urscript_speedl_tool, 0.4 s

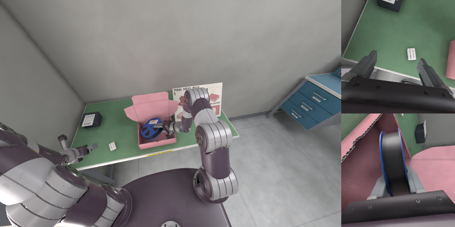R -92 697 447, -83 49 26, -46 -87 14, 40. L -484 628 264, -20 79 58, 95 0 32, 94. Base. Head -12 50. Camera 816, 0 77 64, 100 0 0

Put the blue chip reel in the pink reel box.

speedl(in_tool([-0.002, -0.055, 0.030, 0.00, 0.00, 0.00]), a=5) # right
rq_move(173) # right
speedl(in_tool([0.000, 0.000, -0.001, 0.00, 0.00, 0.00]), a=5) # left
rq_move(0) # left
set_base([0.000, 0.000, 0.000])
set_head([0.00, 0.00])
